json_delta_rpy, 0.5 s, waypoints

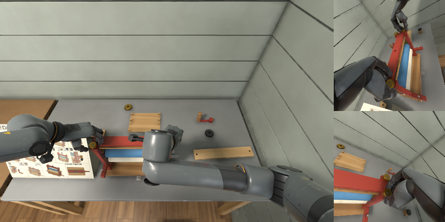R 423 -10 285, 0 0 -100, 89 -45 0, 15, tips 15 30 123, 25 64 124, 6 59 125, -14 43 56. L 419 288 290, 0 0 -100, -64 77 0, 35, tips 17 -21 123, 26 -73 124, 6 -72 124, -13 -41 66. Base. Head 0 50. Camera 126 -1 851, 64 0 -77, 0 -100 0

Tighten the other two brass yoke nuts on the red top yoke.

{"right": {"position": {"x": 1.2, "y": 2.6, "z": -0.6}, "rotation": {"roll": 0.0, "pitch": 0.0, "yaw": 0.2}, "grip": 0.00, "thumb": {"thumb_x": 5.4, "thumb_y": 25.2, "thumb_z": -9.2}, "index": {"index_x": -1.0, "index_y": -13.6, "index_z": -4.5}, "middle": {"middle_x": 0.0, "middle_y": -10.8, "middle_z": -4.9}, "ring": {"ring_x": 0.1, "ring_y": 0.1, "ring_z": 0.0}}, "left": {"position": {"x": 0.0, "y": 0.0, "z": -4.0}, "rotation": {"roll": -0.1, "pitch": -0.2, "yaw": -0.2}, "grip": 0.29, "thumb": {"thumb_x": 0.0, "thumb_y": -4.0, "thumb_z": 0.0}, "index": {"index_x": 0.0, "index_y": 4.0, "index_z": 0.0}, "middle": {"middle_x": 0.0, "middle_y": 4.0, "middle_z": 0.0}, "ring": {"ring_x": -0.2, "ring_y": -0.1, "ring_z": -0.5}}, "head": {"pan": 0.2, "tilt": -0.2}}
